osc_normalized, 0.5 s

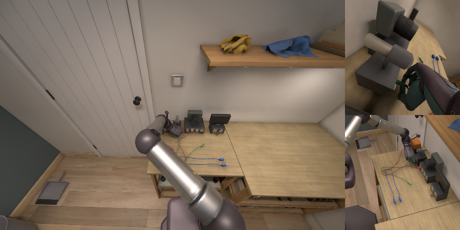R 615 136 30, 14 -1 -99, -7 -100 0, 0, tips 17 37 105, 19 56 107, 7 45 63, -10 43 56, -22 42 51. Base. Camera 25 158 801, 73 2 -68, 3 -100 0

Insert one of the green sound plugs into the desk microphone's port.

[0.052, 0.007, 0.007, 0.010, -0.005, -0.079, 1.00, 0.000, 0.000, 0.000, 0.000, 0.000, 0.000, 0.000, 0.000, 0.000, 0.000, 0.000, 0.000, 0.000, 0.000, 0.000, 0.000, 0.000, 0.000]
